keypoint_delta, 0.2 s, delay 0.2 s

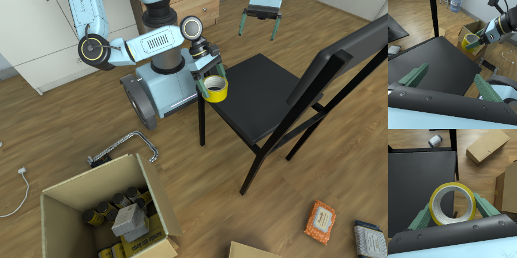R 54 495 540, 38 86 -34, -67 0 -74, 93. L 219 413 731, -28 62 -74, -93 0 36, 110. Camera 1059, -4 81 58, 100 5 0

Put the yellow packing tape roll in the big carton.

R430508446492501467472499502 L500500500
